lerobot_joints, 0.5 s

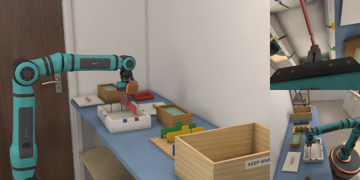R joints -25 0 97 -2 83 101, 601 246 109, 1 -4 -100, 97 25 0, 3. Base. Camera 521 -1769 703, 6 97 -25, 100 -7 -3
{"j1.pos": -25.4, "j2.pos": -0.3, "j3.pos": 97.1, "j4.pos": -2.4, "j5.pos": 83.3, "j6.pos": 101.3, "grip.pos": 3, "forward.pos": 0.0, "left.pos": 0.0, "turn_left.pos": 0.0}

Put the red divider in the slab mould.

{"j1.pos": -25.4, "j2.pos": -0.3, "j3.pos": 98.4, "j4.pos": -1.7, "j5.pos": 81.8, "j6.pos": 101.7, "grip.pos": 0, "forward.pos": 0.0, "left.pos": -0.1, "turn_left.pos": 0.0}
